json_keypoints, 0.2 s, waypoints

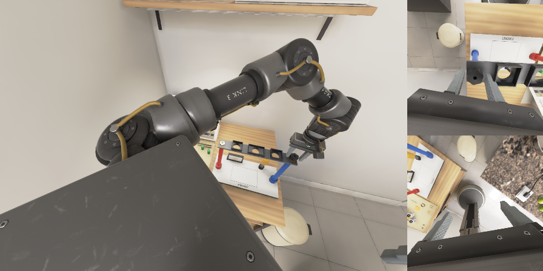R 352 -161 536, 0 0 -100, 0 -100 0, 110. L 635 132 295, 0 0 -100, -52 85 0, 45. Base. Head 58 49. Camera 92 66 833, 35 56 -75, 85 -53 0
{"right": {"points": [352.0, -160.7, 655.7, 351.9, -95.6, 535.7, 352.0, -225.6, 535.6]}, "left": {"points": [635.0, 131.9, 414.9, 618.3, 159.4, 294.9, 652.1, 104.4, 295.0]}, "base": [0.0, 0.0, 0.000], "head": [1.008, 0.848]}

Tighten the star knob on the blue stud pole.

{"right": {"points": [352.0, -160.4, 655.7, 351.9, -95.3, 535.8, 352.0, -225.3, 535.7]}, "left": {"points": [634.5, 132.2, 415.6, 610.5, 153.8, 295.6, 658.7, 110.9, 295.6]}, "base": [-0.1, 0.1, 0.000], "head": [1.006, 0.849]}
